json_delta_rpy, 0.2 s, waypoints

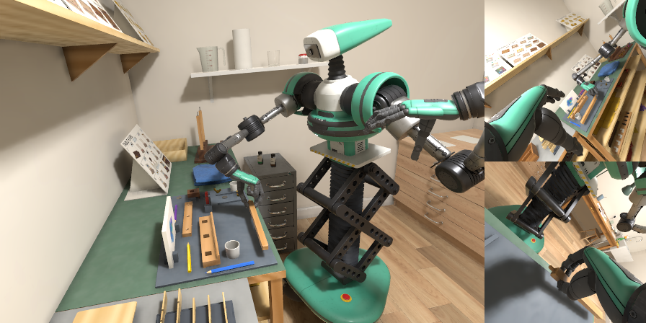R 481 49 829, 8 24 -97, -96 29 0, 12, tips 15 34 124, 23 61 125, 6 61 125, -10 41 58, -21 41 52. L 291 432 1110, 28 -40 -87, -49 72 -49, 96, tips 15 12 123, 21 -106 124, 4 -106 125, -13 -107 122, -28 -104 102. Base. Camera 865 849 1315, -39 -86 -34, -90 44 -8

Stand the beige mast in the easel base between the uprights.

{"right": {"position": {"x": 0.2, "y": 0.0, "z": 3.6}, "rotation": {"roll": 0.1, "pitch": 0.1, "yaw": 0.0}, "grip": 0.01, "thumb": {"thumb_x": 2.8, "thumb_y": 24.4, "thumb_z": -10.6}, "index": {"index_x": -1.7, "index_y": -12.1, "index_z": -4.9}, "middle": {"middle_x": -0.8, "middle_y": -13.0, "middle_z": -6.0}, "ring": {"ring_x": 0.0, "ring_y": 0.3, "ring_z": -0.6}, "little": {"little_x": 0.3, "little_y": 0.1, "little_z": -0.2}}, "left": {"position": {"x": 0.8, "y": 0.3, "z": 0.3}, "rotation": {"roll": 0.0, "pitch": -0.1, "yaw": -0.1}}, "base": {"forward": -0.1, "left": 0.1, "turn_left": 0.0}}
